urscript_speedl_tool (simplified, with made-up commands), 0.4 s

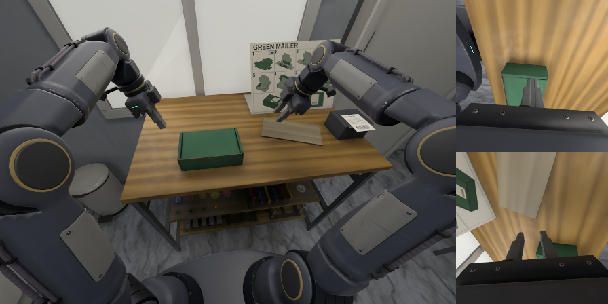R 183 356 503, -30 92 27, 8 30 -95, 30. L -214 339 427, 26 97 3, -13 0 99, 0. Base. Camera 486, 0 74 67, 100 0 0

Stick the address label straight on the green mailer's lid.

right: speedl(in_tool([0.226, 0.044, -0.087, 0.34, 0.19, -0.07]), a=5)
right: rq_move(185)
left: speedl(in_tool([0.000, 0.000, 0.000, 0.00, 0.00, 0.00]), a=5)
left: rq_move(255)
set_base([0.000, 0.000, 0.000])
